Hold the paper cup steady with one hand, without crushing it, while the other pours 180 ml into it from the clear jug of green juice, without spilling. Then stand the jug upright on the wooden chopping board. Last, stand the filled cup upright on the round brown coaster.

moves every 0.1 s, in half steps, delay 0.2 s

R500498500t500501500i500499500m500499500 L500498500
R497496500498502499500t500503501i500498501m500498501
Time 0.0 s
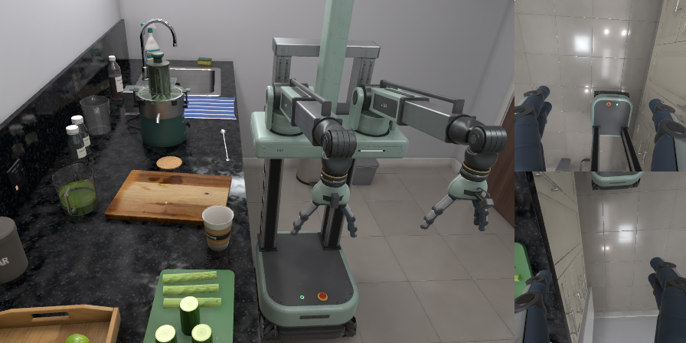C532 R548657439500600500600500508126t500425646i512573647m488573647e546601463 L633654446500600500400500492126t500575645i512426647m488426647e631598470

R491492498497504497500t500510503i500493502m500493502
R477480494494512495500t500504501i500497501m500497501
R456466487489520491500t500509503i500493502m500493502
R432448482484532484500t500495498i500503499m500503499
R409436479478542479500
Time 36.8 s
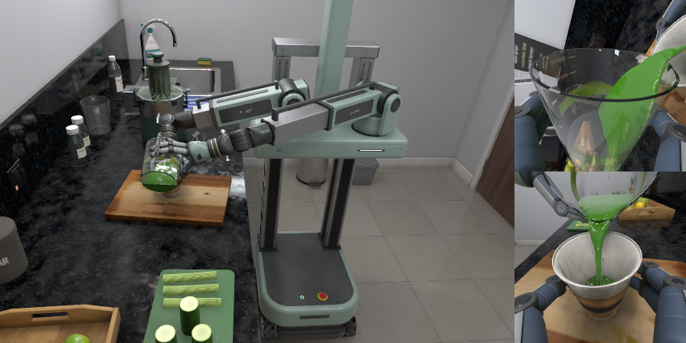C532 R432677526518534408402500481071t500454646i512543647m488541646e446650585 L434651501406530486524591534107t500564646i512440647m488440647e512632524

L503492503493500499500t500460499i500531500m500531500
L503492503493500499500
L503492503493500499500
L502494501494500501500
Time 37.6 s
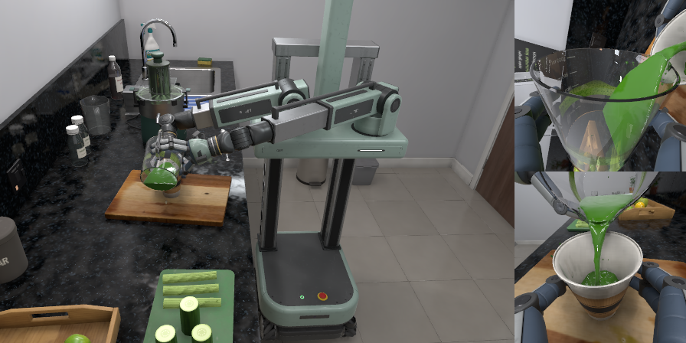C532 R432677526518534408402500481071t500454646i512543647m488541646e446650585 L434650502406529484524593528107t500564646i512440647m488441647e512631526

hold
hold
hold
hold
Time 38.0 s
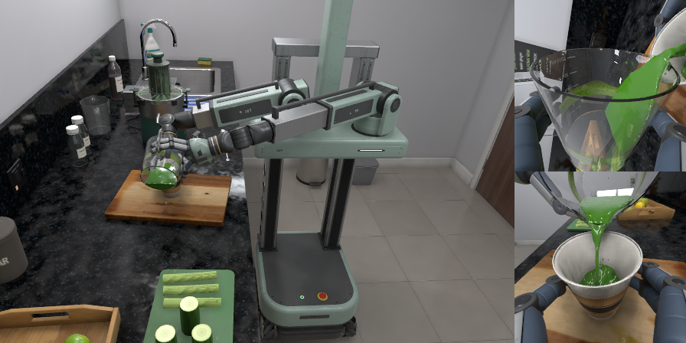C532 R432677526518534408402500481071t500454646i512543647m488541646e446650585 L434650502406529483524593527107t500564646i512440647m488441647e512631527

L502502494512500502500
L502508488523500501500
L503512484534500500500
L503514484538500501500
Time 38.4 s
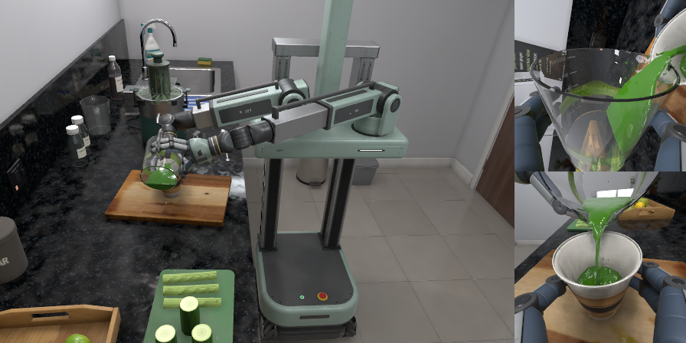C532 R432677526518534408402500481071t500454646i512543647m488541646e446650585 L434650502406529484523593529107t500564646i512440647m488441647e512632525

L503512484540500502500
L503510487538500501500
L502506488536500501500
L503502490536500501500
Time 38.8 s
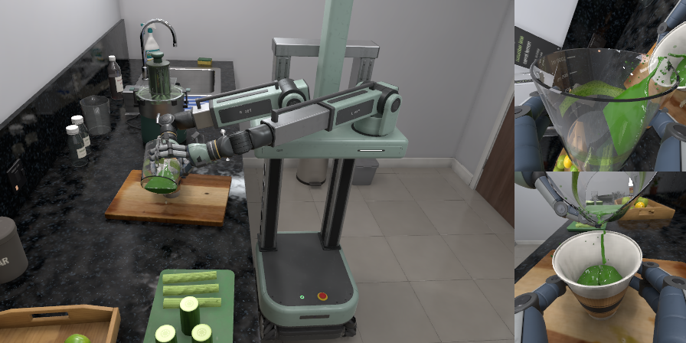C532 R432677526518534408402500481071t500454646i512543647m488541646e446650585 L434653499405531491523583551107t500564646i512440647m488441647e512633520

L504496493536500501500
L504492493533500501500
L504492495523500501500
hold
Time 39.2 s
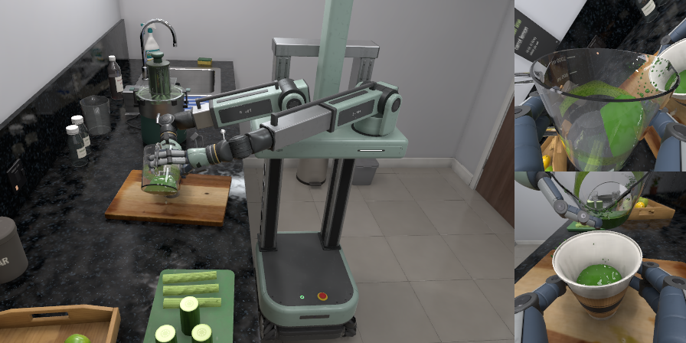C532 R432677526518534408402500481071t500454646i512543647m488541646e446650585 L434653498405532497523573565107t500564646i512440647m488441647e512633515

hold
hold
hold
hold
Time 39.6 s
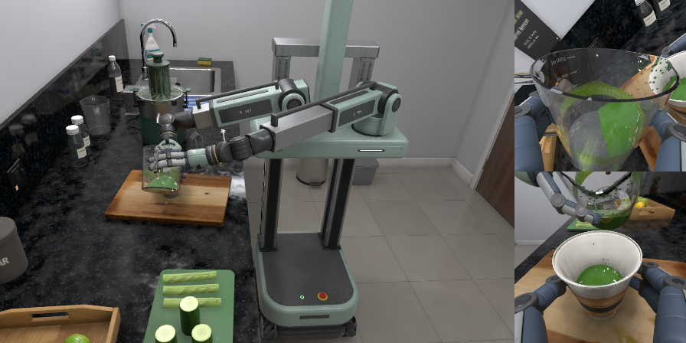C532 R432677526518534408402500481071t500454646i512543647m488541646e446650585 L434653498405532500523568570107t500564646i512440647m488441647e512632514

hold
hold
hold
L504492498
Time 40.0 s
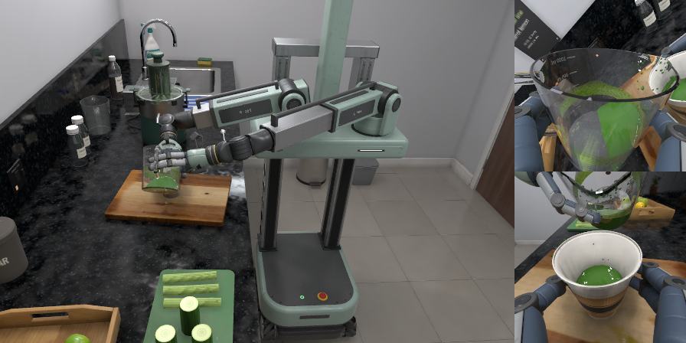C532 R432677526518534408402500481071t500454646i512543647m488541646e446650585 L434653498405532500523568570107t500564646i512440647m488441647e512632514

L508486496501502498500
L522474492506504499500
L536464491511506499500
L550462492521508499500
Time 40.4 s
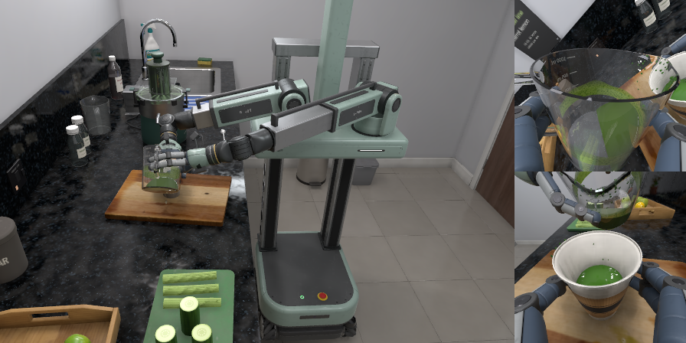C532 R432677526518534408402500481071t500454646i512543647m488541646e446650585 L435652497406533501524567570107t500564646i512440647m488441647e512631513

L560468500531510500500
L560482506540510499500
L559494510545510499500
L554506513547510497500
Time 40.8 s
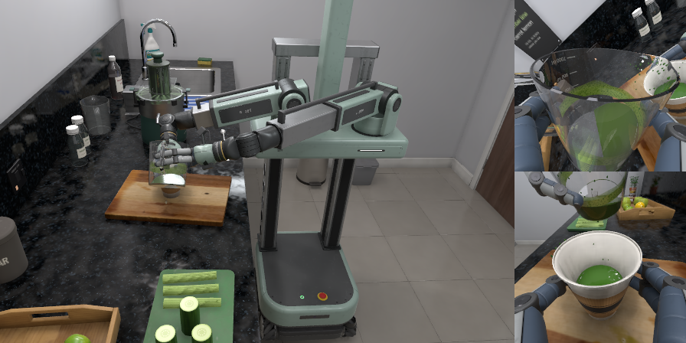C532 R432677526518534408402500481071t500454646i512543647m488541646e446650585 L442647497406532509527558577107t500564646i512440647m488441647e520627508

L553516515549508497500
L551526517549508497500
L551536517548508496500
L552552519546508494500
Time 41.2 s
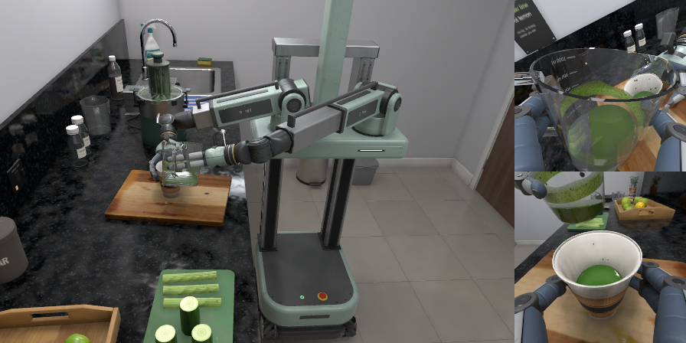C532 R432677526518534408402500481071t500454646i512543647m488541646e446650585 L451649500407530522532535588107t500564646i512440647m488441647e526631504

L552568519544508495500
L547586518537508497500
L543598517527506496500
L532596511517504498500
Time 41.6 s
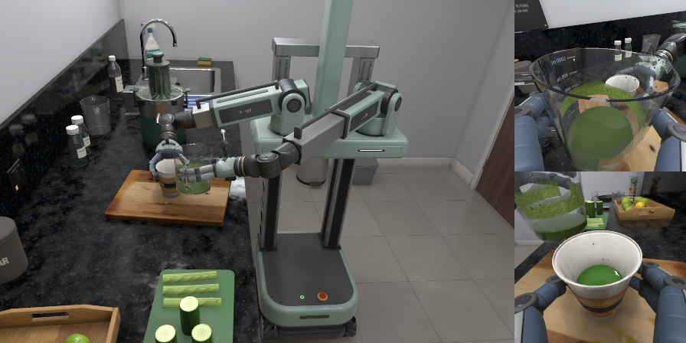C532 R432677526518534408402500481071t500454646i512543647m488541646e446650585 L459658503409525533536510593107t500564646i512440647m488441647e532642502

L524586509
L513564506503502500500
L507542504501502498500
L504524501
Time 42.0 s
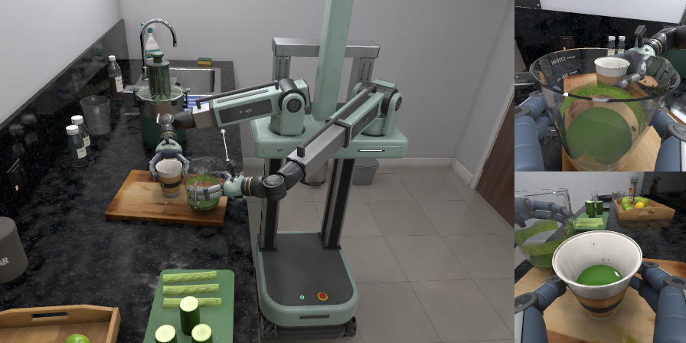C532 R432677526518534408402500481071t500454646i512543647m488541646e446650585 L464673505410522537538501592107t500564646i512440647m488441647e535656501

hold
hold
hold
L503498500
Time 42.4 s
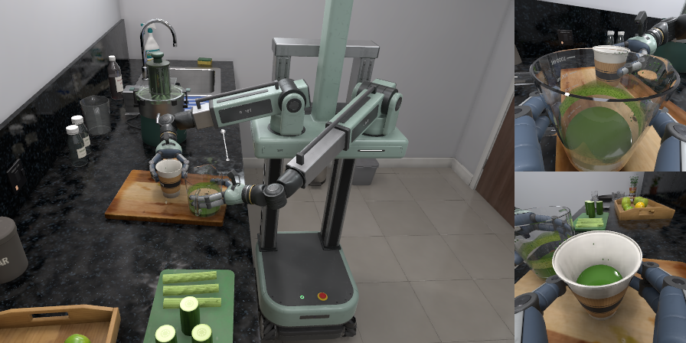C532 R432677526518534408402500481071t500454646i512543647m488541646e446650585 L464678505410523538539500592107t500564646i512440647m488441647e535658501

hold
hold
L503500500t500479502i500516501m500516501
Lt500499500i500500501m500500501
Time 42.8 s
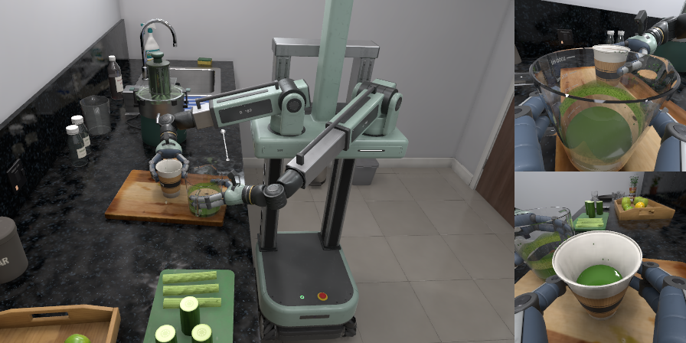C532 R432677526518534408402500481071t500454646i512543647m488541646e446650585 L465678505410523538539500592107t500564646i512440647m488441647e535658501

Lt500502500i500498500m500498500
Lt500504500i500496500m500496500
Lt500509500i500491500m500490500
Lt500507501i500489500m500488500
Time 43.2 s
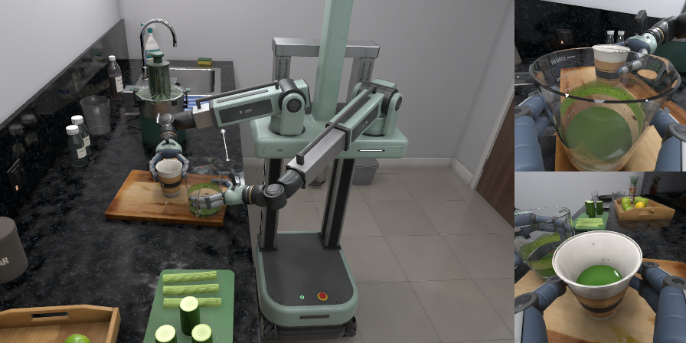C532 R432677526518534408402500481071t500454646i512543647m488541646e446650585 L465678506410523538539500592112t500567645i512438647m488438647e535658501

Lt500505500i500493500m500493500
Lt500501500
Lt500499500m500501500
hold
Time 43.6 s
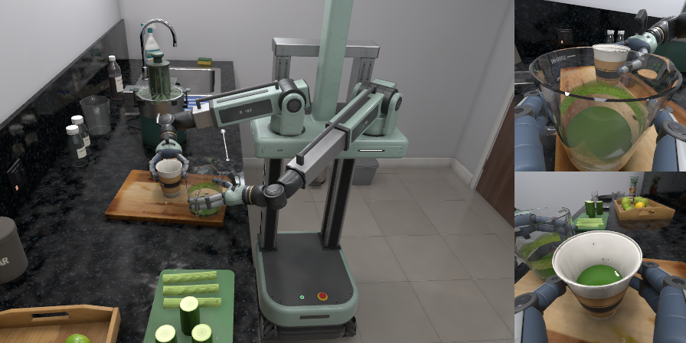C532 R432677526518534408402500481071t500454646i512543647m488541646e446650585 L465678506410523538539500592126t500574646i512427647m488428647e535658501

hold
hold
R500496500 L504496498
L507494498
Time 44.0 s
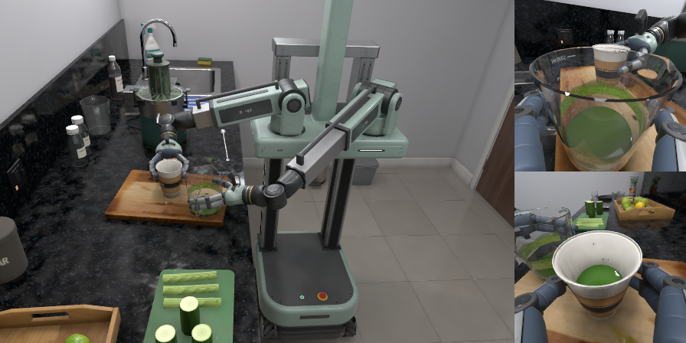C532 R432677526518534408402500481071t500454646i512543647m488541646e446650585 L465678506410523538539500592126t500574646i512428647m488428647e535658501

R493488496500504500500 L516490493
R482480493500510500500 L530482489
R466470485500518500500 L545474480
R448464478500528500500 L557468475
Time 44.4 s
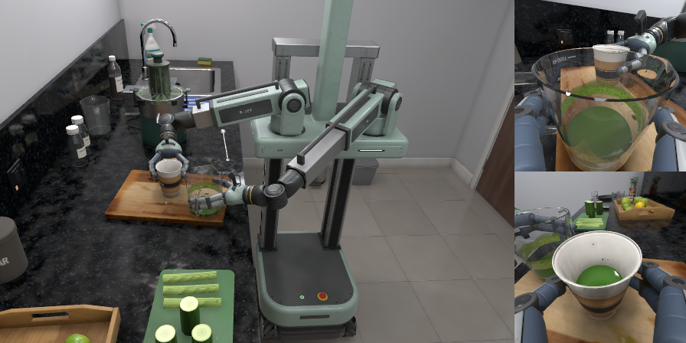C532 R431676526516534407401500483071t500454646i512543647m488541646e446649585 L466677505410523538539500592126t500574646i512428647m488428647e537657501

R432464475500538500500 L564464473
R422468475499546502500 L567462472
R419478479499550502500 L566464474
R419484485499552502500 L560468475
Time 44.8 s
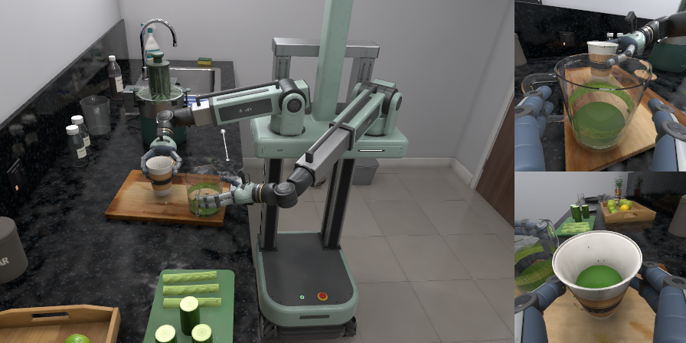C532 R420671522499535406400500502071t500454646i512543647m488541646e446645583 L476672501410523538539500592126t500574646i512428647m488428647e545653498

R420488490499554502500 L548474480
R422492497497554500500 L534480484
R425494503496552502500 L520488491
R427496510495552503500 L511494496
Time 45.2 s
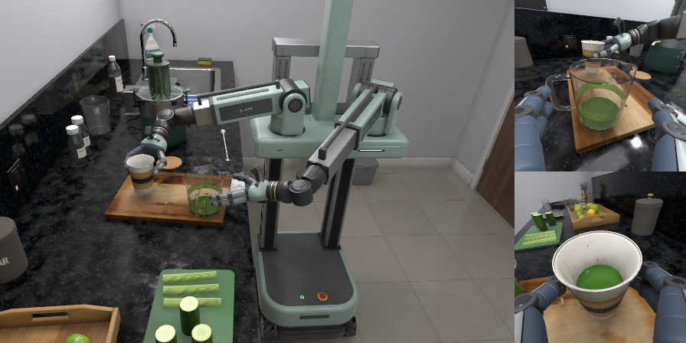C532 R408669520475534409404500527071t500454646i512543647m488541646e448644579 L484668497410523538539500592126t500574646i512428647m488428647e552649495

R430498515495552503500
R434498520493552505500
R437500526492552506500
R443500531494552508500
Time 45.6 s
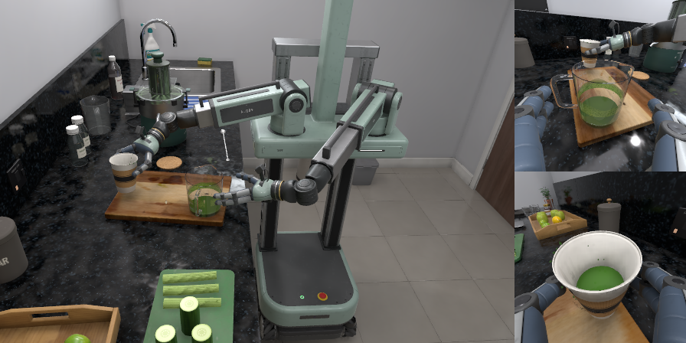C532 R394669522449531420415500553071t500454646i512543647m488541646e450645576 L485667497410523538539500592126t500574646i512428647m488428647e553649495

R445500538494552508500
R450498544495552506500
R454500550496552505500
R458500554497552503500
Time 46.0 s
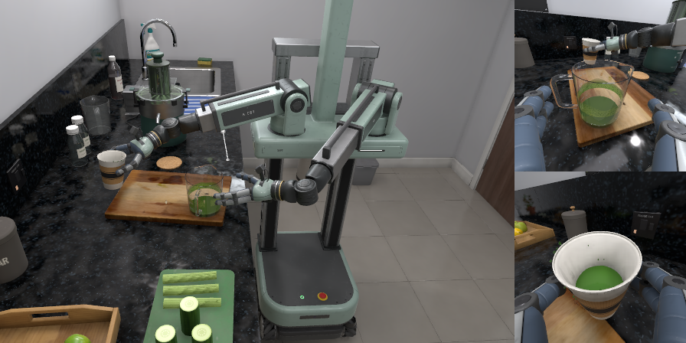C532 R384669527427526437434500575071t500454646i512543647m488541646e452648572 L485667497410523538539500592126t500574646i512428647m488428647e553649495

R464500559500552503500
R470498561500552503500
R476498563500552500500
R480498564500552500500
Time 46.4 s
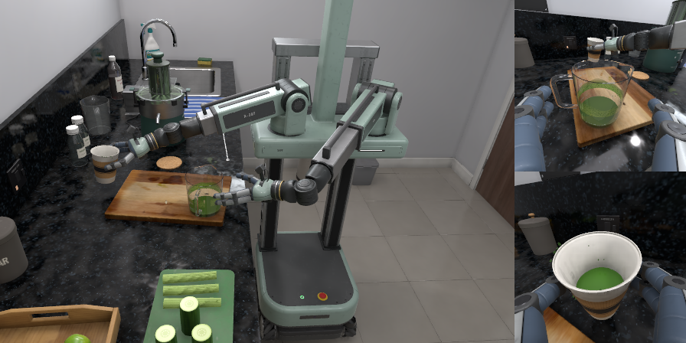C532 R376670537411524460459500591071t500454646i512543647m488541646e454649568 L485667497410523538539500592126t500574646i512428647m488428647e553649495

R488498565500552497500
R495498566501552496500
R503498565501552493500
R509498565501552493500
